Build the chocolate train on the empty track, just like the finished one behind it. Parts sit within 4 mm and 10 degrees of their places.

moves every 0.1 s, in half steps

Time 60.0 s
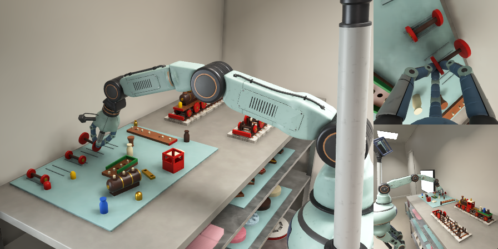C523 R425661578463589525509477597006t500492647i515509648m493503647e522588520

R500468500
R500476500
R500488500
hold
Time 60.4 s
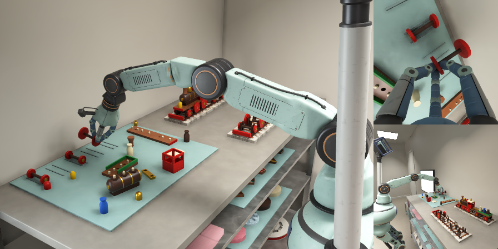C523 R425657578463589525509477597006t500492647i515509648m493503647e523586519

hold
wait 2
R500486500
R503472501
R516456507499500498500
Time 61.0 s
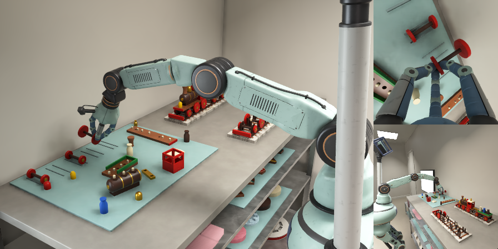C523 R425654578463589525509477597005t500492647i515509648m493503647e523584519

R532448513497500495500
R555462525496498490500
R576482535494496487500
R589494541493498485500
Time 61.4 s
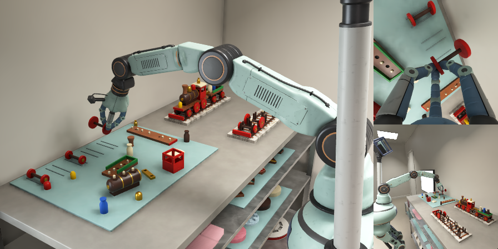C523 R437647583468592522506479598005t500492647i515509648m493503647e528575522

R594500541493498485500
R595502542493498488500
R595502542494498490500
R595502542494500490500
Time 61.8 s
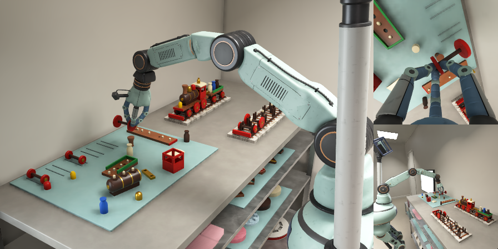C523 R458647592476596517503483599005t500493647i515509648m493503647e537566527

R592502542492500491500
R592502542492500491500
R595502542493500493500
R592502542494500494500
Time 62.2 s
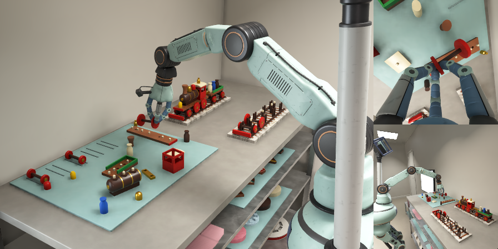C523 R479648601482598511502489599005t500493647i515509648m493503647e546561532

R594502541494500494500
R594502541495502496500
R596500544496502498500
R595502542494502499500
